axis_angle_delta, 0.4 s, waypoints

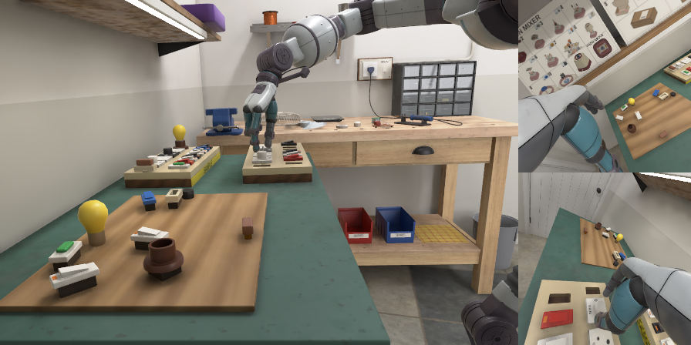R 653 -243 94, 0 0 -100, 50 87 0, 23, tips 22 28 153, 22 87 155, 9 55 82. L 610 330 412, 0 0 -100, -100 0 0, 119, tips 22 14 152, 30 -130 154, 6 -130 154. Base. Camera 585 748 261, 8 -97 -24, -100 -7 -4

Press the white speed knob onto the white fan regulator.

right position: -1.3 -2.5 0.8; rotation: -0.96 0.27 -0.03 0.5; gripper: 2.7; thumb: 0.0 -0.3 0.0; index: 0.0 0.4 0.0; middle: 0.0 -0.1 1.0
left position: 0.0 0.0 0.0
base: 0.0 0.0 0.0
